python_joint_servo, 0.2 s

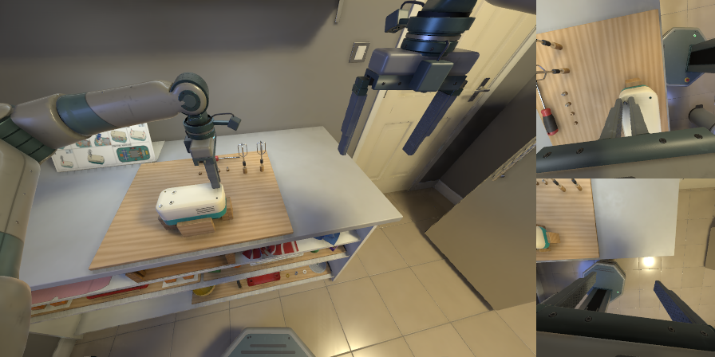R joints 126 47 -92 117 -56 101 -107, 451 -225 1194, 0 0 -100, 0 -100 0, 128. L joints 97 39 -85 115 99 -96 -3, 533 162 1013, 0 0 -100, -99 -16 0, 15. Torso joints 672. Base. Camera 138 0 1401, 73 0 -69, 0 -100 0
right.servo_j([2.208, 0.819, -1.597, 2.042, -0.979, 1.755, -1.866])
right.gripper.move(0.128)
left.servo_j([1.687, 0.673, -1.476, 2.007, 1.719, -1.681, -0.059])
left.gripper.move(0.015)
torso.move(0.672)
base.move(0.000, 0.000, 0.000)

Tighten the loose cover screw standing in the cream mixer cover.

left.servo_j([1.717, 0.673, -1.517, 2.006, 1.732, -1.654, 0.600])
